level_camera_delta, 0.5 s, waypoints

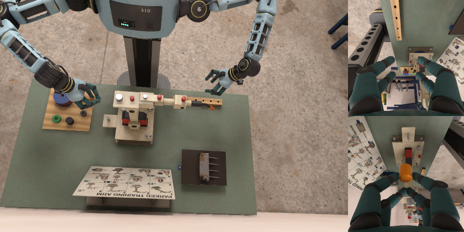R -229 946 388, 49 87 -2, 4 0 100, 20, tips 19 -18 130, 19 17 131, -19 7 130, -19 -4 130. L 280 1005 509, -50 86 2, -5 0 -100, 44, tips 18 31 131, 19 -30 131, -19 -31 131, -19 30 131. Base. Camera 1325, 10 94 33, 99 -11 0

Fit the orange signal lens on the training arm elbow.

R680374505500500499486t500513495i500478490m500480489r500520488 L500500500500500500501t500500500i500500500m500500500r500500500 B500500500
